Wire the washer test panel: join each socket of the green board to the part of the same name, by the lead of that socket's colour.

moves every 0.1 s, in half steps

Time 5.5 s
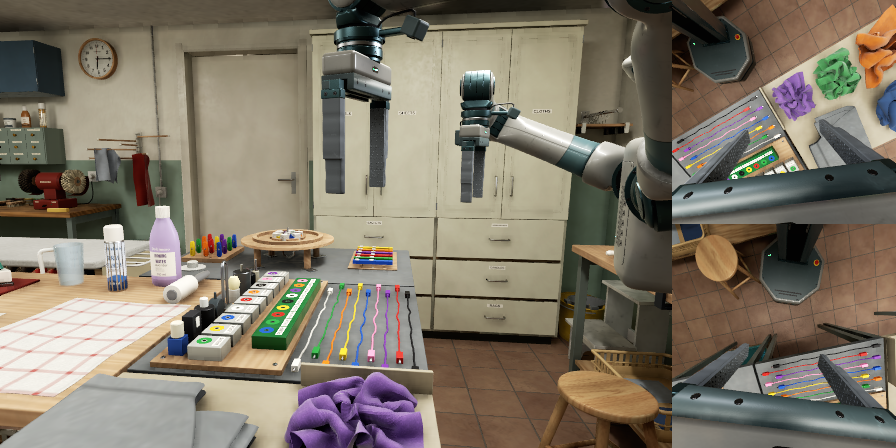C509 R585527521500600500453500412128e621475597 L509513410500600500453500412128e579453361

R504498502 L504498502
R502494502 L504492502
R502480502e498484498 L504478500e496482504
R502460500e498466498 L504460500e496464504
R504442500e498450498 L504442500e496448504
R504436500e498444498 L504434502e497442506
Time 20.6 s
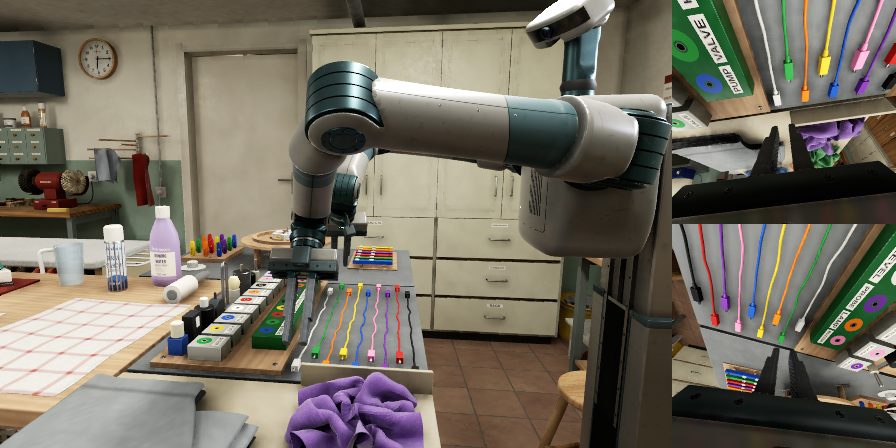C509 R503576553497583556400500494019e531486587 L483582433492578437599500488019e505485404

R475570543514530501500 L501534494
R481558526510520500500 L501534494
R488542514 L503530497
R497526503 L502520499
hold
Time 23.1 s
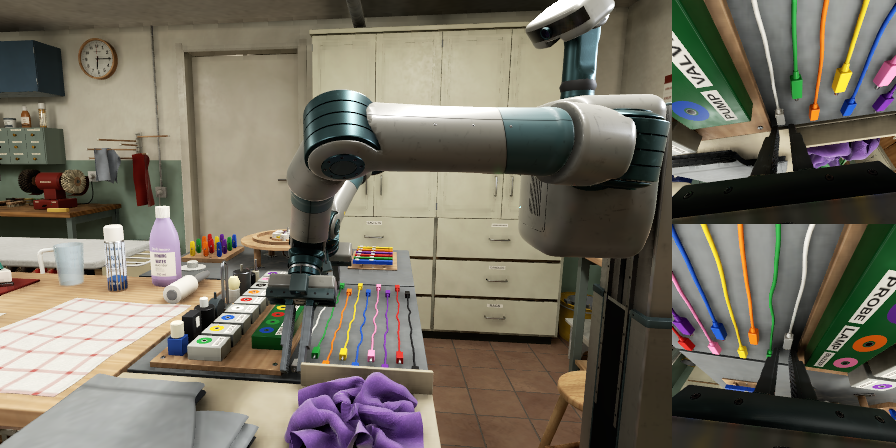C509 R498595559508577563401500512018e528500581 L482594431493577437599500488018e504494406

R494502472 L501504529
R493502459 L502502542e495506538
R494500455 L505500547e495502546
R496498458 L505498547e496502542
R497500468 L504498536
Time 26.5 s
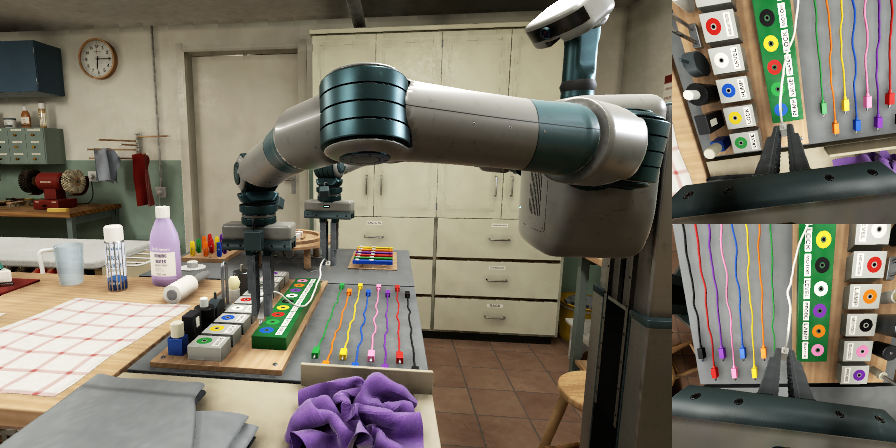C509 R496575544500600499404500528012e547492611 L466576453501600501599499488012e511489382

R475480477453514515500 L450478546548500495500
R474482473453514517500 L451480550548500495500
R471482468453514517500 L452480552550500496500
R468484463455516518500 L453482557550500496500
R465484457454516520500 L454482563550498496500
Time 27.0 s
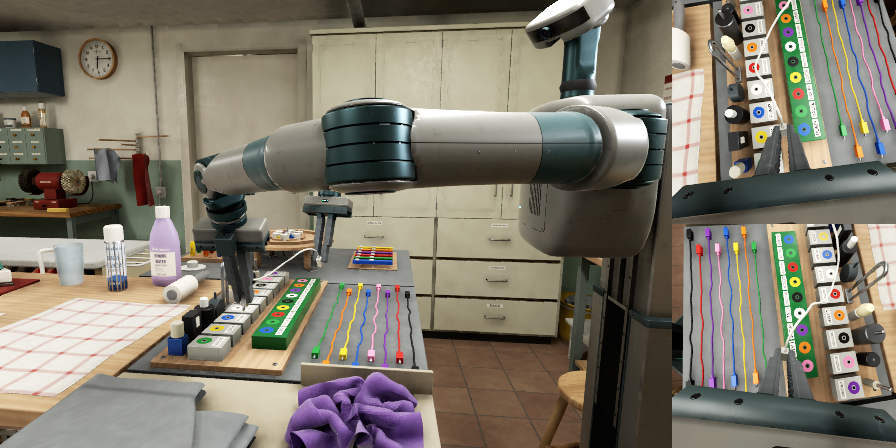C509 R489571537485592464408500539012e557500622 L454572465505592539599499487012e512498379

R459486447454516520500e526546519 L459484575550498496500
R455488440454516522500e518548511 L463486584548498495500
R448492428456516522500 L469492595548500495500
R443500422457516525500 L471498602548500495500
R445516423461516524500 L476516599544500496500
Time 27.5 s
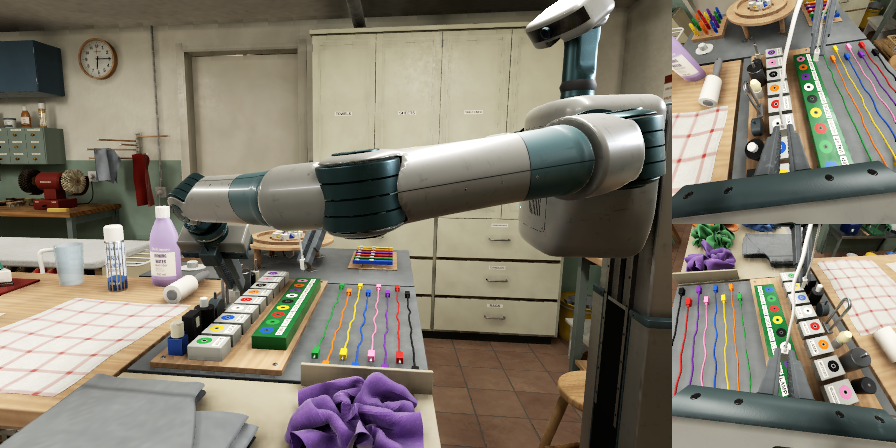C509 R478570524467573441413500549012e561510624 L447570483509573567599499487012e510511386

R453532431467514519500 L481532586538498497500
R471544452478510513500 L490544559525498498500
R486546474 L497544530
R496536491 L500534508
R501522496500500502500 L504520501
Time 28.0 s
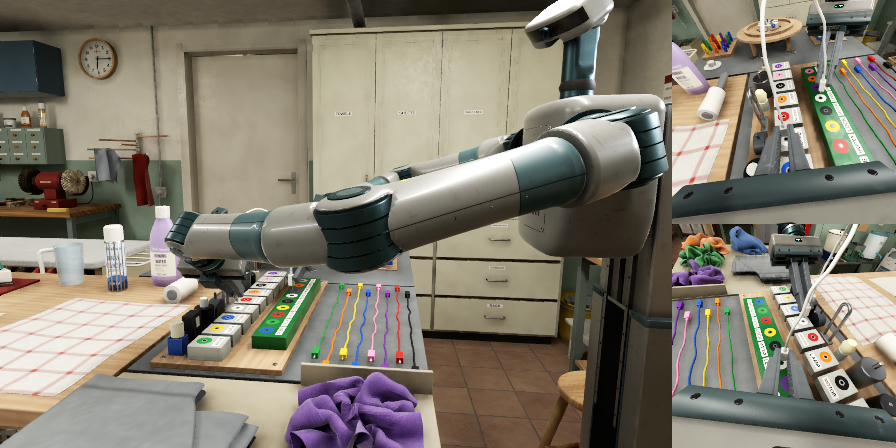C509 R473578516459563434415500553012e560521621 L444578493510563577599500488012e509524394

hold
hold
L502500499
hold
hold
hold
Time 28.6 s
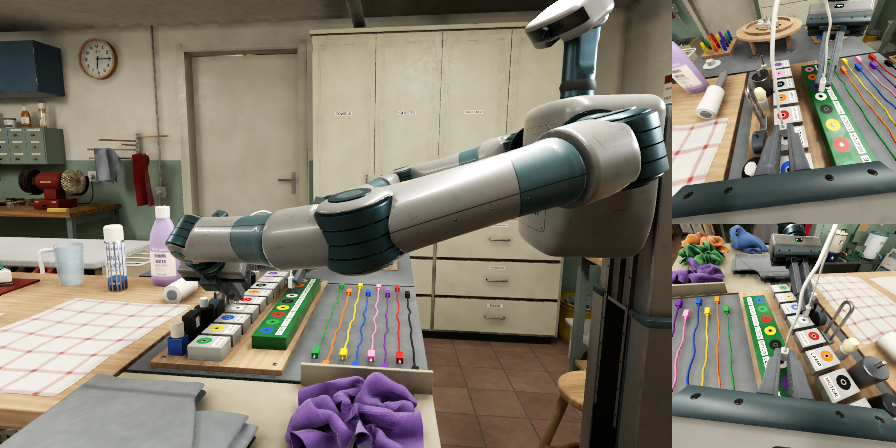C509 R473579516459563434415500553012e560522620 L444579493509563577599500488012e510524395

hold
hold
R505506497 L502504499
R505512495 L502510499
R505518495 L502516500
R503520497 L502516500e496506517
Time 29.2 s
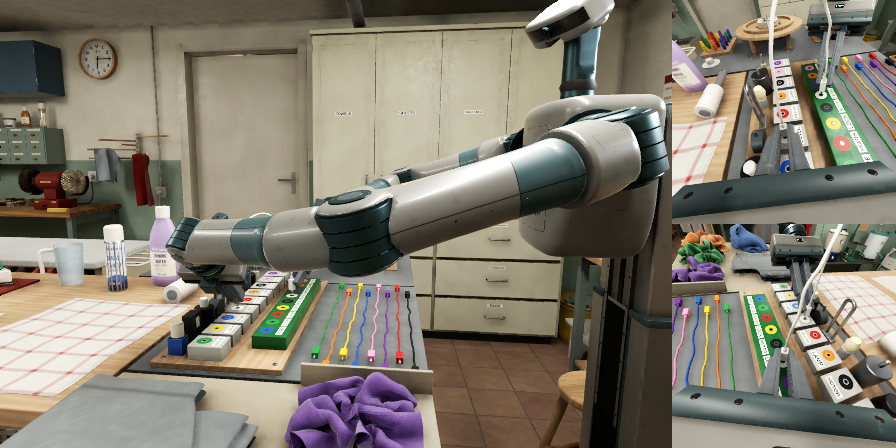C509 R473581516459563434415500553012e560523620 L444581493510563577599500488012e510525395

R502522499 L502520500
R502524500502500499500 L502524499498500501500
R504530501e490506489 L503530497496500501500
R504536499505500495500 L501534496
R504536499 L501532496
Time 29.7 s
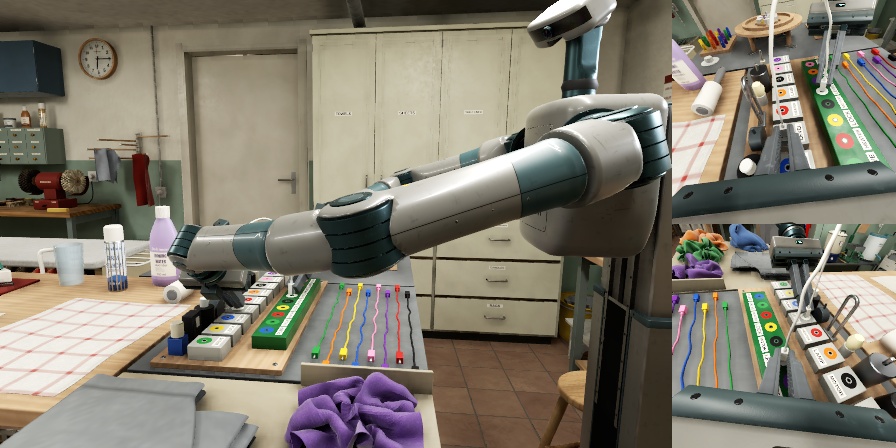C509 R473584516458562434415499553012e560524619 L444584493509563577599500488012e510526397

hold
L502526499494500501500
hold
hold
hold
R504512501503498497500 L503512497496500499500
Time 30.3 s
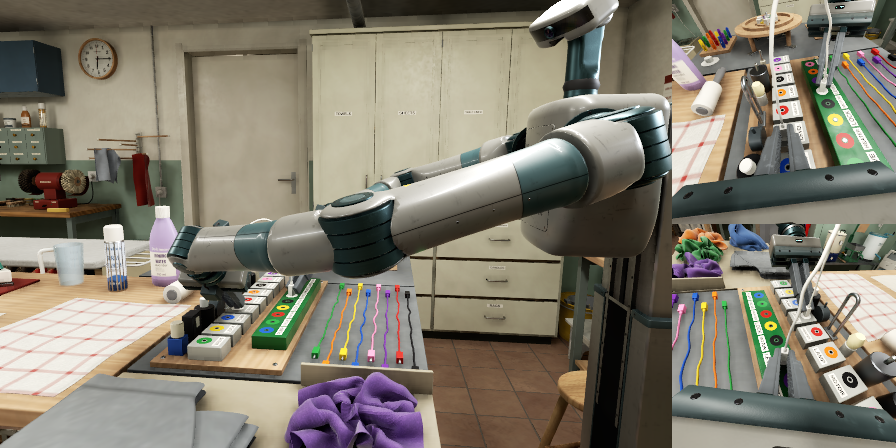C509 R473584516458562434416499554012e559524619 L444584493509563577599501488012e509527397

R504500501500498498510 L503500497499500498510
R504496501 L503498497
R502494500
R502488499502500500500
R506490501 L507490498
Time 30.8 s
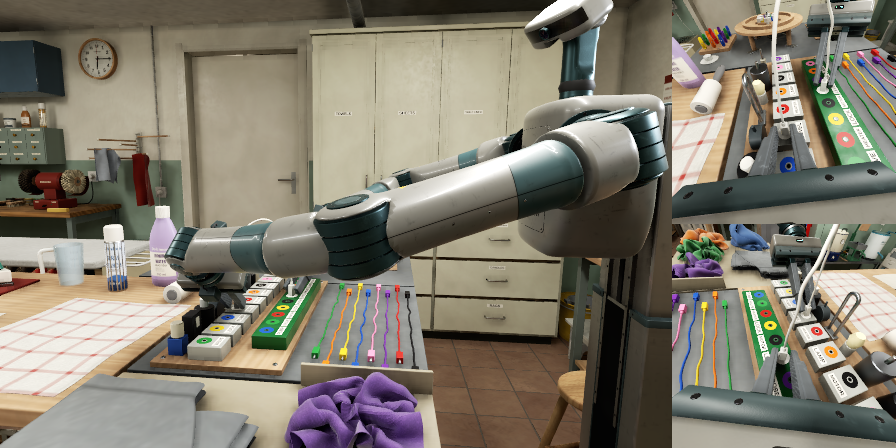C509 R473584516459563434415500553022e560524620 L444584492510563577599499488022e510526396

R514482512 L502482484
R522472528 L498470465
R539454551505498495500 L504452433493500502500
R557442569513496491500 L518440410485500503500
R567444570524492485500 L538444402472502504500
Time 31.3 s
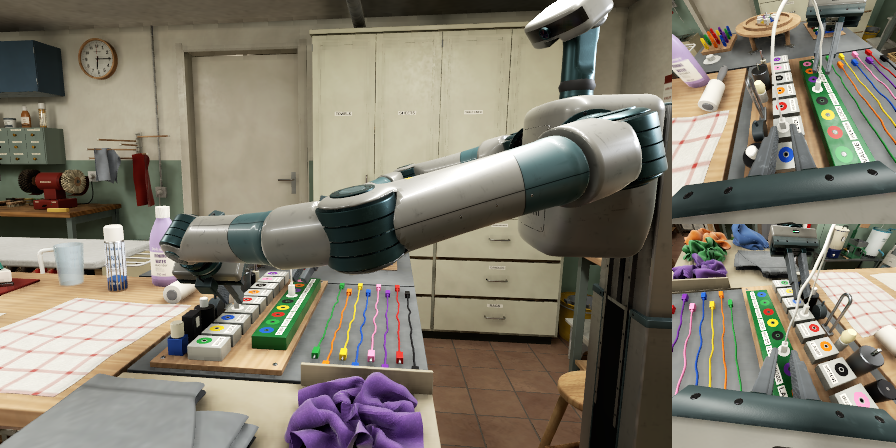C509 R478578523460565435415500553022e565519625 L444578484509566575599500488022e511521388

R571458562533488481500 L556460406462502505500
R566478549541486477500 L567480419455502506500
R560492541545486476500e472438489 L570494431452500505500e514418450
R554502532545486476500e460444478 L572500441452500505500
R551506529544486478500e454446470 L573504446452500505500
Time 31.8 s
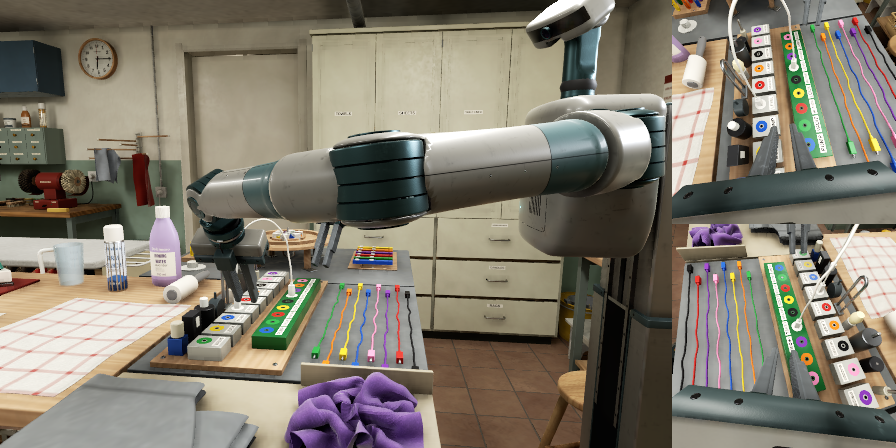C509 R491573534476585453411500545022e565506627 L457573468506585552599500488022e514505374

R552508525546486478500 L576506450452500505500
R550508522546486480500 L575510452452500505500
R549510520546486480500 L575510454450500504500
R546512521546486480500 L574512456450502504500
R546512521547486483500 L574512458450502504500
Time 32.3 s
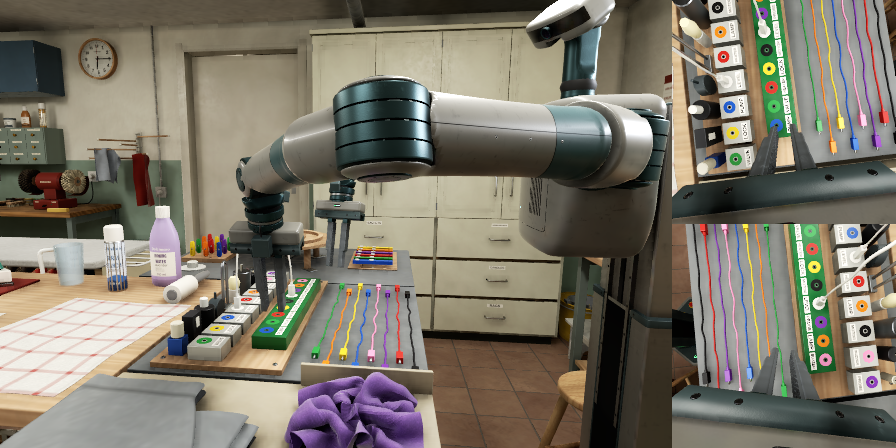C509 R501575538493598481407500536022e555497620 L472575458502598520599500488022e514493373

R545512519547486483500 L576512459452502505500
R547512520547486485500 L576512457451500507500
R545512517547488485500 L576514459451500507500e481464553
R547514518548488487500 L576516459451500507500
R547516518548486487500e441484422 L573514460452500505500
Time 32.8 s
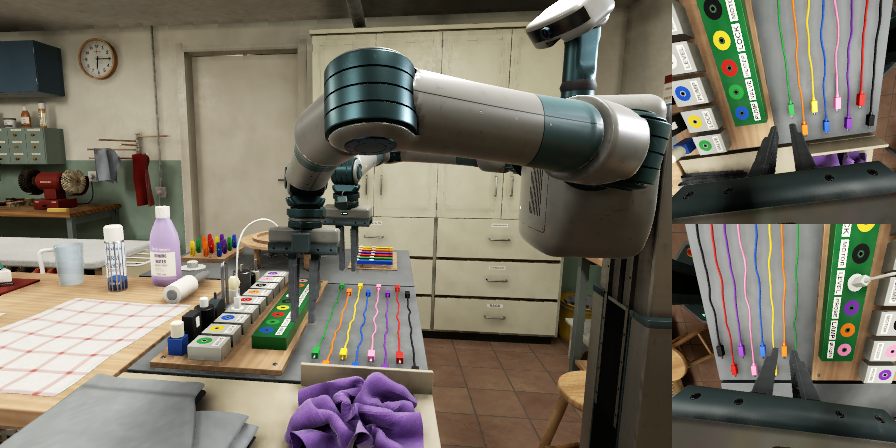C509 R510578542504599514404500527022e544492607 L487578449498599485599501488022e511485381

R545516517548486489500e443486420 L576516459450500504500
R545516517548486489500 L574516458450500504500
R546520515547486491500 L575520461452500505500
R544522515547488491500 L573522462453500505500
R540526512543488492500 L565524468458500504500
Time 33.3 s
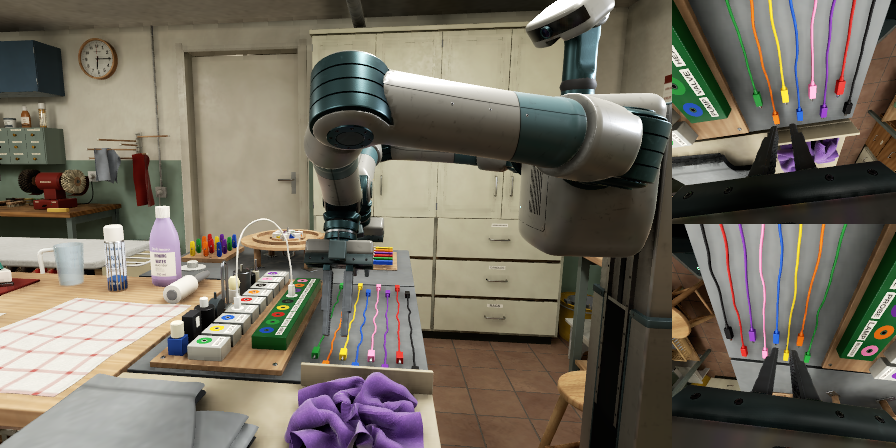C509 R518581546508590544402500518022e533491591 L501582442494589456599500487022e506484397

R533528508536490494500 L556526474464500504500
R524530504526494496500 L541528483475500502500
R514530501515496497500 L525530492485500503500
R508524500 L513522497
hold
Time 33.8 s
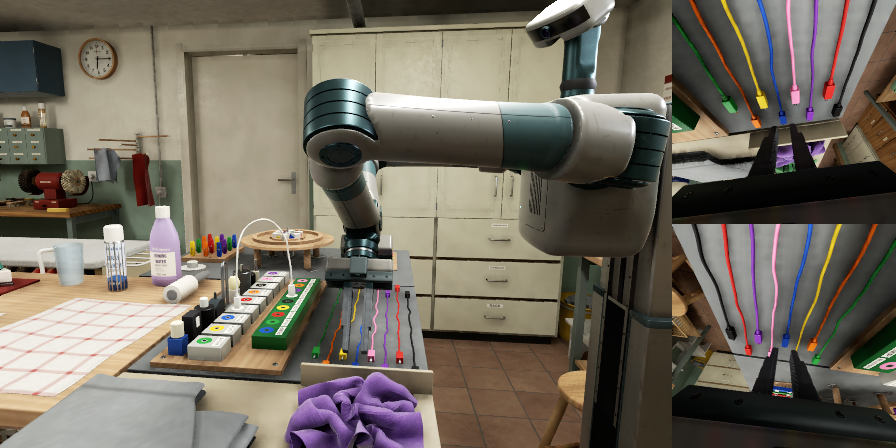C509 R523588547508578562401500513022e527497580 L509588437492578438599500487022e504490409

hold
hold
R502498500
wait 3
L500498500
hold
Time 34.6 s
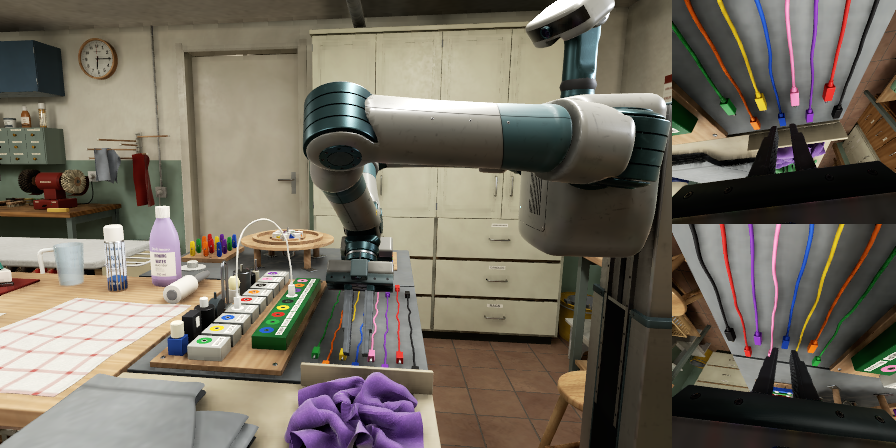C509 R523589547508578562401501512022e527497580 L510589437492578438599500487022e504490409

hold
hold
R502508499 L500508500
R502518499 L500518502
R502526499 L500526502
R502526499 L500526500
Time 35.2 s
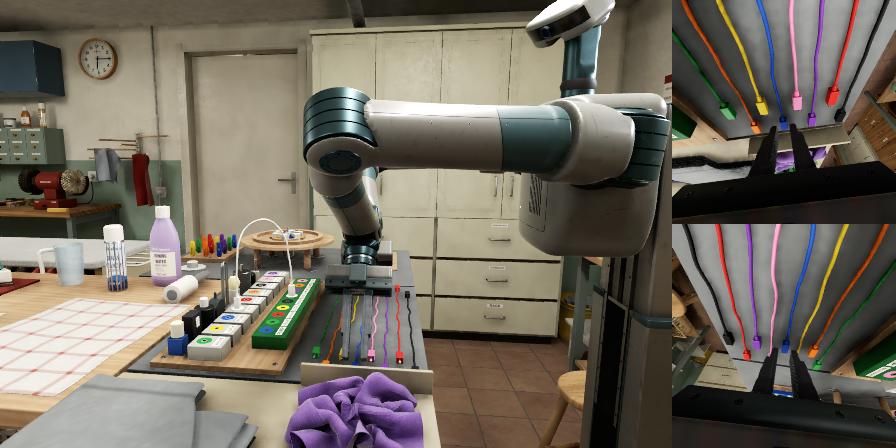C509 R523591547508578562401501512022e527499579 L509591437492578438599500487022e504492409

R500522498 L502524500
R502518499 L502518500500500500500
R502512499 L502512500
R502508500
hold
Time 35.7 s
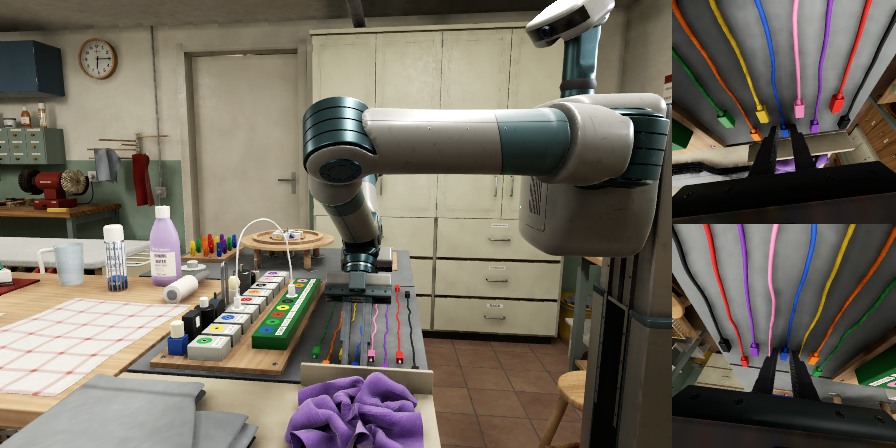C509 R523595547508578562401501512022e527502578 L509595437492578438599500488022e503495410

hold
hold
R502498500500500502478 L502500500500500500478
hold
hold
hold
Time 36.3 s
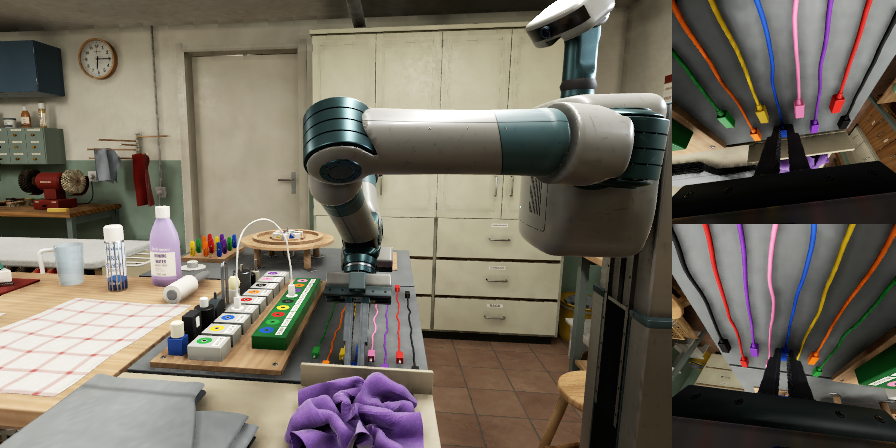C509 R523595547508578562401500512012e527502579 L509595437492578437599500487012e503495410

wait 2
R502480499494500501500 L502480500506500499500
R501460496487500501500 L500460502515500497500
R497440487474504504500 L481440504528500496500
R495434478464508506500 L460432505536498496500
R490438467457512506500 L437436505543498494500e533448382
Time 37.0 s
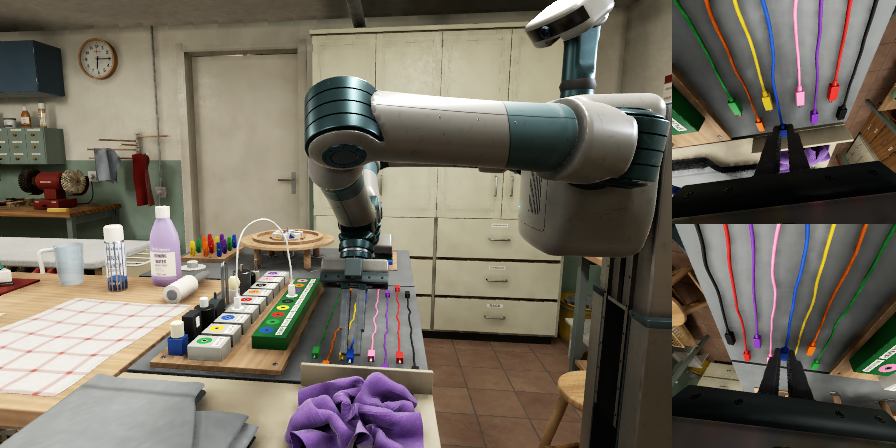C509 R523588545507585552401500514012e530496586 L507588438494585448599500487012e505488400

R485446461455514508500e541466576 L420446505547500495500e538458386
R482458455453516507500e539480567 L410456507547500495500e538480392
R479464452453516509500 L404464508548500495500e538494402
R477470449452516511500 L402468507547500495500
R476474447454518513500 L401472509548500497500
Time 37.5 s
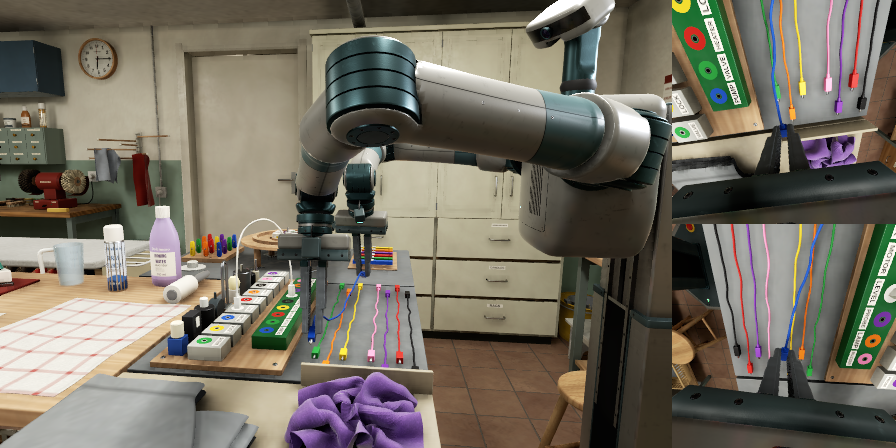C509 R518579536505598521403500524012e539491600 L488579439499598478599499488012e513483378

R477476443454518513500 L400474513548500497500
R474478438455518516500 L402476515548500497500
R471478433455518516500 L403478518546500497500
R468480428455518518500 L404478522546500497500
R464482426455518518500e521530526 L407480527546498497500
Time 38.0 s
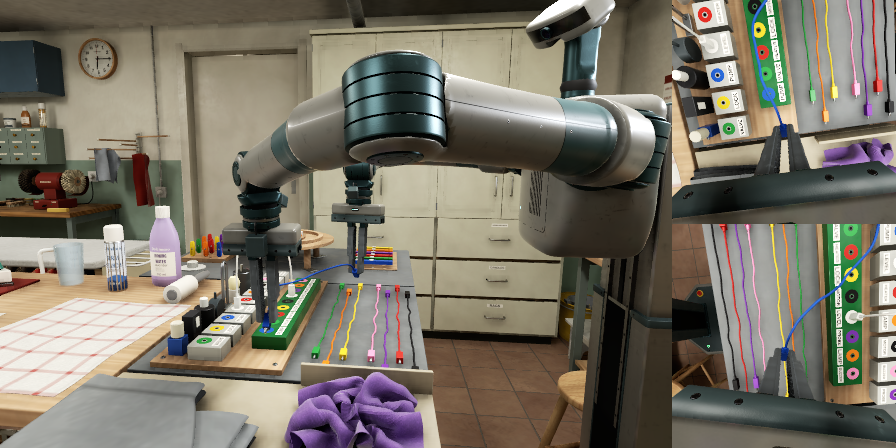C509 R512574523496599489407500537012e545496609 L468574443502599511599499488012e517489369

R461482423456518520500 L410480532548498495500
R456482417456518520500 L415482535548498497500
R452482410457518523500 L420484540548500497500
R442484400457520523500 L427486548546500497500
R434484391459520525500 L435486556546500497500
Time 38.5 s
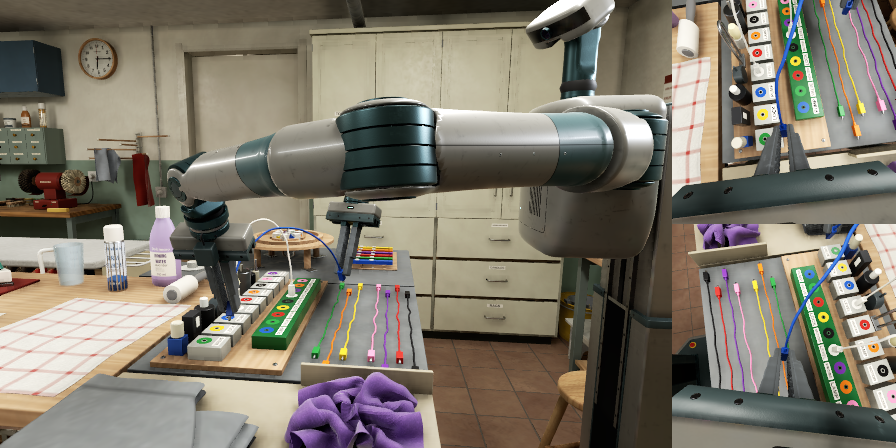C509 R503571505478590462413500549012e546504611 L450571450506590544599499488012e515500371

R421486384461520524500e469564451 L445488565544500496500
R414488380463518524500e463566440 L458490570542498496500
R407492381468518521500 L474492574536498496500
R405496382473516520500 L488498575532498497500
R402500386477516519500 L498502576527500498500
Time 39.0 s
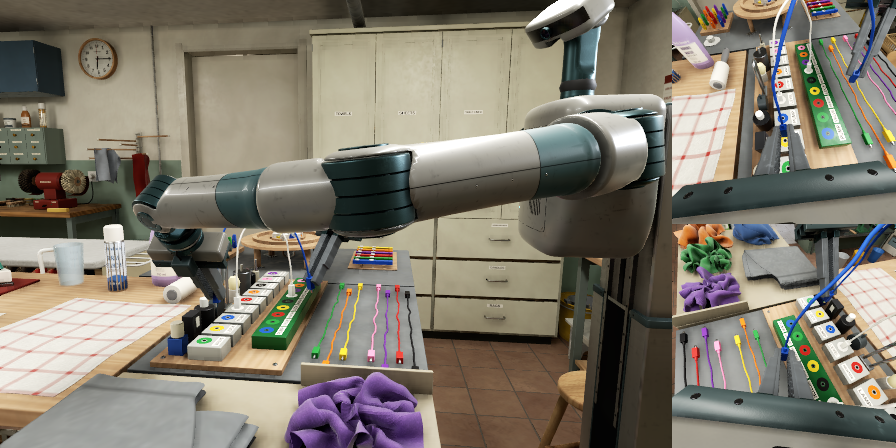C509 R485569481460574446420501560012e539517598 L441569464509574567599499488012e512511381

R403508390481516518500e458564399 L505508573523500497500
R412520403486514515500 L511520566519500498500
R425530420489512512500 L511530556516500500500
R451540449 L510542537510500500500
R475542475 L507542520
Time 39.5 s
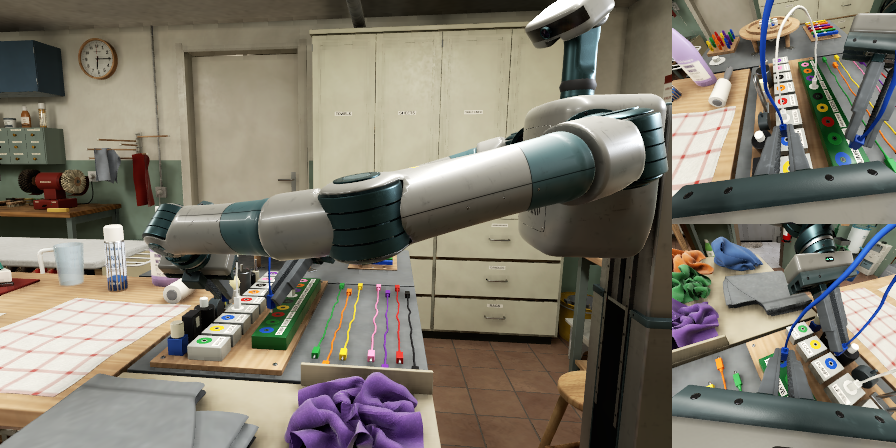C509 R467574462449564442425501567012e532529580 L442574477510564577599500488012e511519386

R493534494 L504532507e495518521
R502522500500500502500 L505520503
L504508501
hold
hold
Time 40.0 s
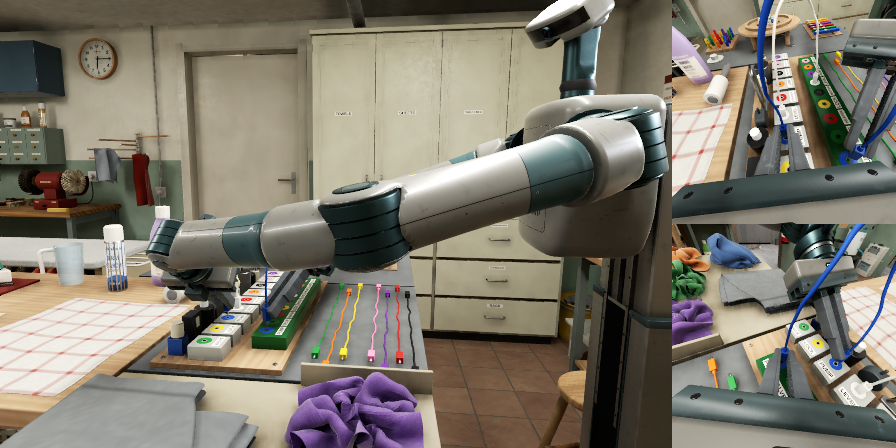C509 R466579461448563442426500567012e533533579 L442579478510563577599500488012e511521387

hold
hold
hold
hold
R503498503 L503496503
L505496503
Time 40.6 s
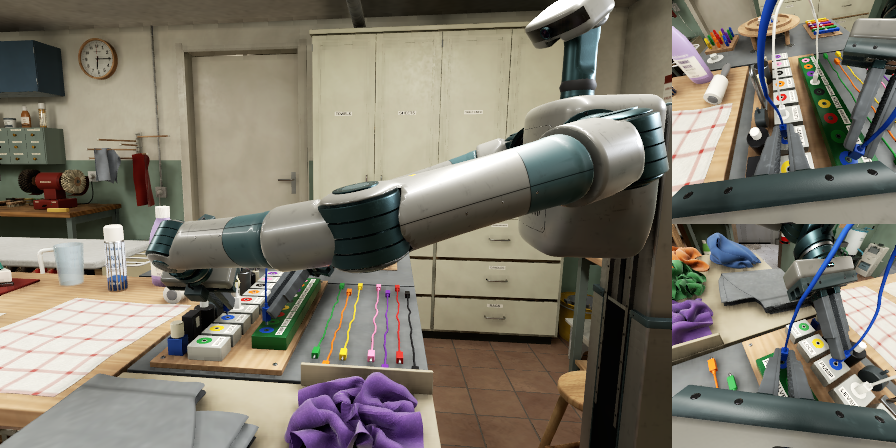C509 R466579461448563442426500567012e533533579 L442579478510563577599500488012e511521387

hold
hold
hold
R502504499 L504502501
R502512499 L504510501
R502518499 L504516501
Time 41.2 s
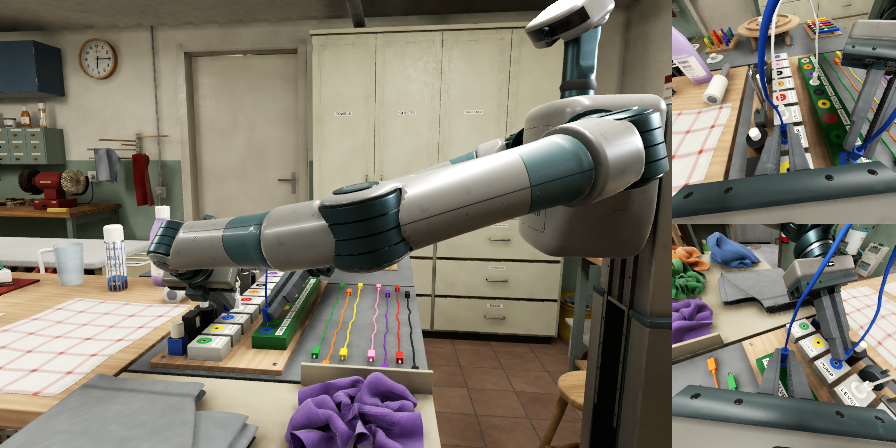C509 R466579461448563442426500567012e533534579 L443579478510563577599500488012e511522387

R502518500 L504518501
R502520500 L504520501
R504524501502500499500 L504524501498500500500
R503532503e499506494 L504534501496500499500
R505536503505500495500 L504536501494500499500
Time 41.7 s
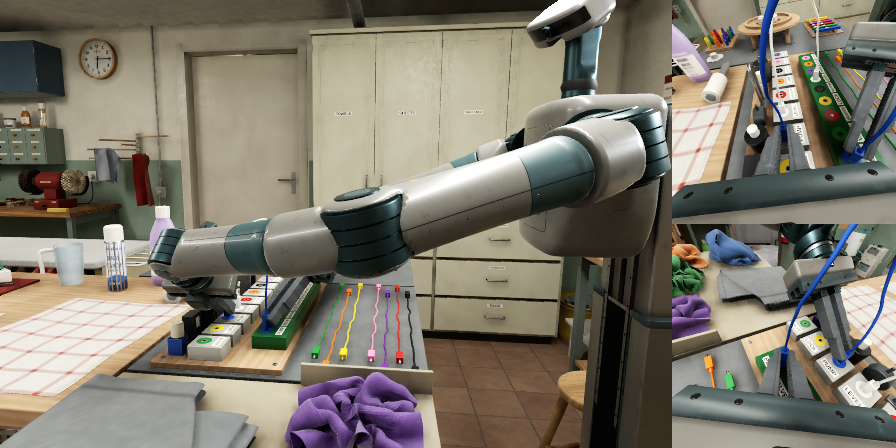C509 R466583461447562442426499567012e534536578 L442583478509562578599501488012e511524388

R505536503 L504536501
hold
hold
R503512503503500495500 L506514501
R503500503501500496510 L506500501496502499510
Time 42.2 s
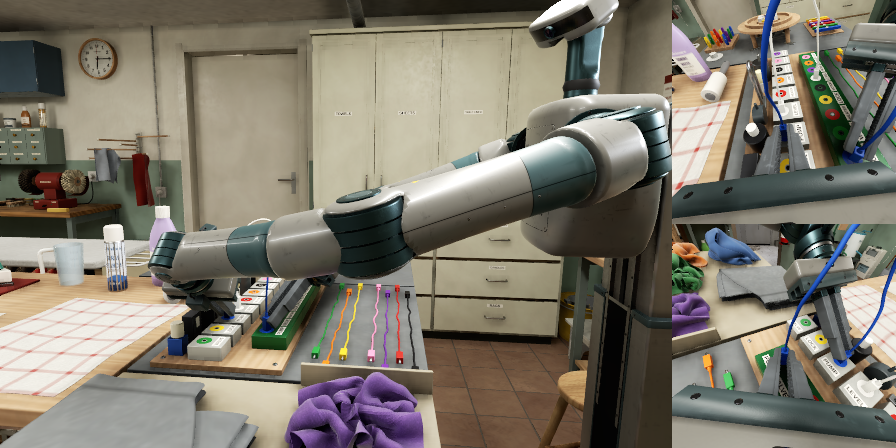C509 R466584461447562442426499567012e534537578 L442583478509562578599500488012e511525389

R503496503 L506498501
L503486503500500500500
hold
R510490502 L507490498
R516484512 L503482486
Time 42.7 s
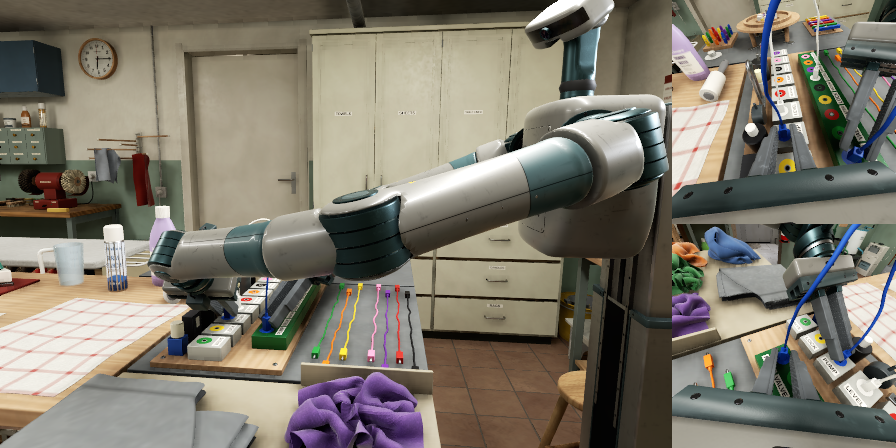C509 R466583461448563442426500567022e534536579 L443583478510563577599500488022e511524388

R524472526 L499472469
R541456551503498497500 L503454445496500501500
R558446574508496494500e514440571 L513442427489500502500
R570448595516492485500e513412581 L533440422479500503500
R573460608524488479500e513390581 L551448424470500503500
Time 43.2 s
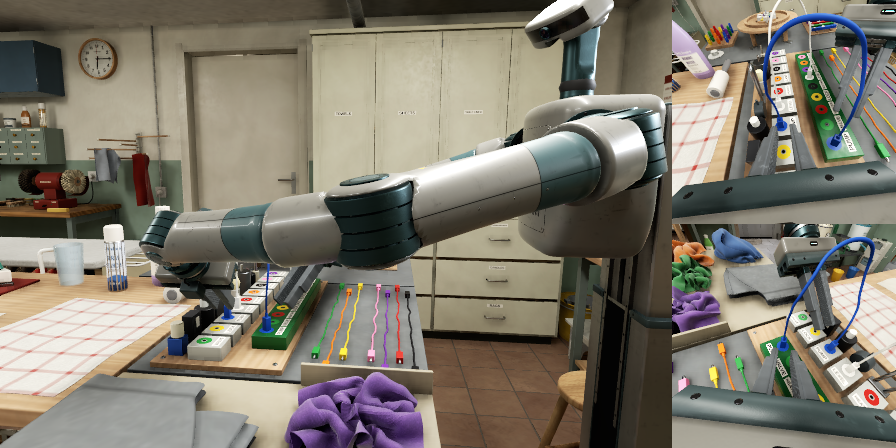C509 R474576472451567444425500566022e537528589 L444575467509567574599500488022e514517378

R569474613531484475500 L567462436462500503500
R563486612536482472500 L572474448458500504500
R559496607538480472500 L578482457456502504500e516420461
R553502603538480472500 L579488463456502504500
R550506600540482473500 L580492468456500504500
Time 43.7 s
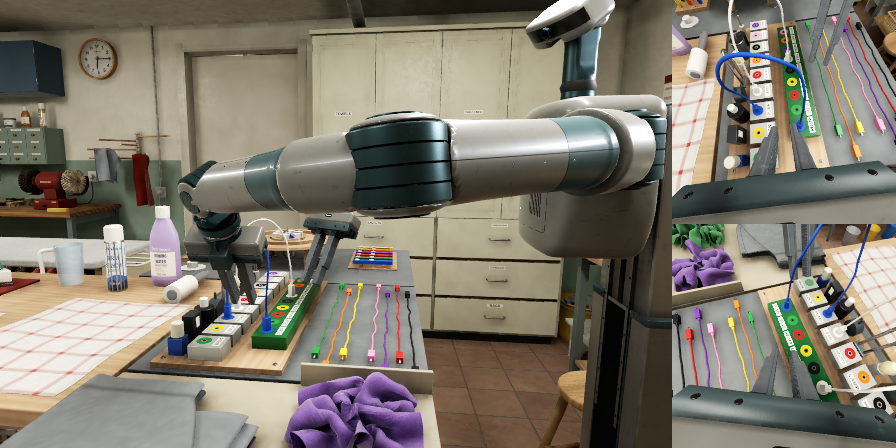C509 R487573494470585457417499556022e539508601 L458570456506585552599500488022e519501365

R548506598540482473500 L579496472455500506500
R547508596541482475500e497444497 L578498474455500506500e500464502
R547510596541482475500 L578500476456500504500e495450513
R543510593543482477500 L577502479456500504500e487448528
R543512593542482479500 L576504481456500504500e482442539
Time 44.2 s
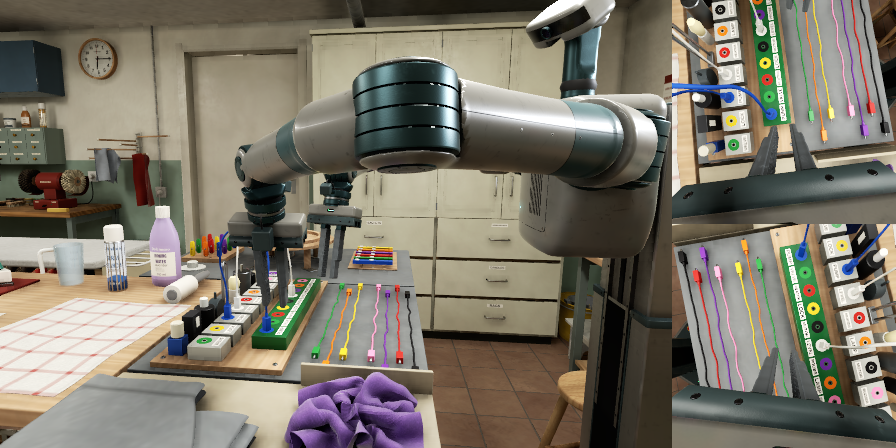C509 R496575513490598481411500545022e540497602 L474570450503597523599500489022e519489365

R543512593544482480500 L574508485456500504500
R543510593544482482500 L571510488454500503500
R544512591544482482500 L566514491453500505500
R542512590545482484500 L563518497452502505500
R542514590545482486500 L559522502452502505500
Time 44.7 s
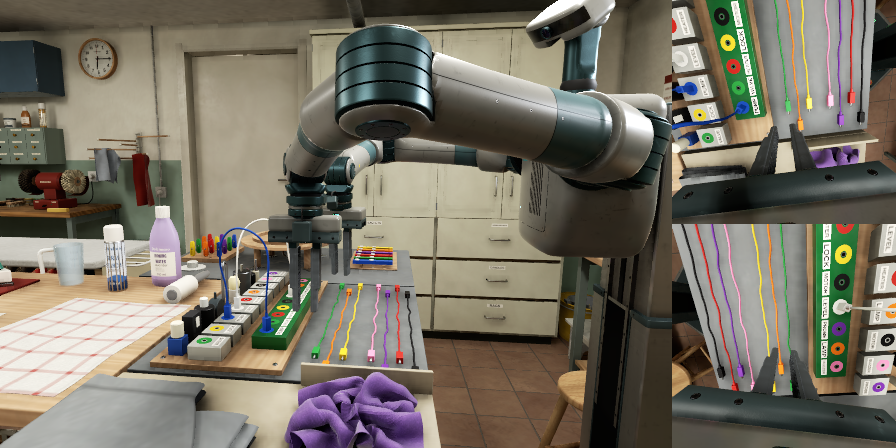C509 R504577530503600508406500534022e538492600 L487572448499600494599500489022e514481376

R542514590545482486500 L556526505452502505500
R542516590544482488500 L553530509452500505500
R542516588546482488500e485494476 L551534510452500505500
R543518585546484490500e483498475 L549536512453500505500e467516644
R540520582546484490500e482502471 L546538515453502505500
